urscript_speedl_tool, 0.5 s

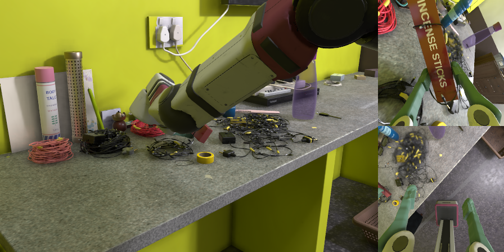R 450 55 1000, -11 97 22, 93 18 -33, 100. L 15 293 987, 55 42 72, 55 -83 7, 43. Camera 355, 0 29 96, 100 0 0

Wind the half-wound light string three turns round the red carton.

speedl(in_tool([0.000, 0.000, 0.000, 0.00, 0.00, 0.00]), a=5) # right
rq_move(0) # right
speedl(in_tool([-0.019, 0.009, 0.021, 0.61, 0.05, 0.03]), a=5) # left
rq_move(170) # left
